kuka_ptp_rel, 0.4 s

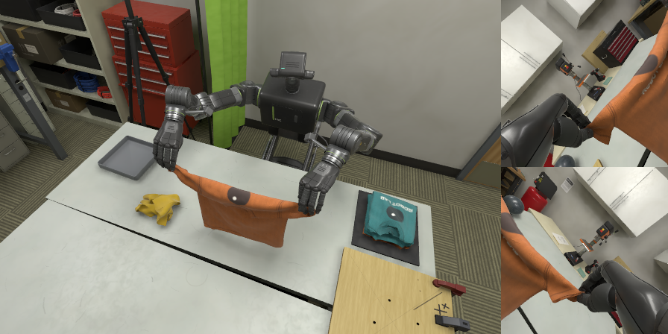R joints 121 20 -46 46 56 -72 -5, 790 -209 359, 42 0 -91, 85 35 39, 0, tips 15 42 125, 19 54 126, 5 47 126, -13 47 122, -27 49 110. L joints 129 26 -71 46 79 -62 -6, 789 216 361, 44 0 -90, -82 41 -41, 1, tips 16 -37 126, 20 -52 126, 4 -53 126, -12 -48 122, -27 -49 109. Torso joints 102. Base. Camera 1289 230 1026, -64 -23 -73, -36 93 2

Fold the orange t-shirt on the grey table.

R: PTP_REL {A1 0.07, A2 -2.43, A3 0.26, A4 -5.87, A5 -0.93, A6 5.63, A7 -3.04}
L: PTP_REL {A1 -1.14, A2 -3.09, A3 0.82, A4 -6.00, A5 -0.73, A6 4.21, A7 -3.56}
L: GRIP(0.0)
